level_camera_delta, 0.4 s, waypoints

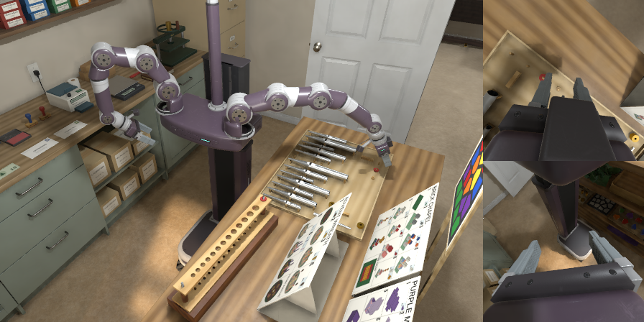R -443 996 1403, 69 68 25, 34 0 -94, 94. L 650 1019 1247, 47 88 1, -2 2 -100, 44. Base. Camera 1147, 0 63 77, 100 0 0

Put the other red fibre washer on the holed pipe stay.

R500500500500500500500 L501560556497490502500 B500500500
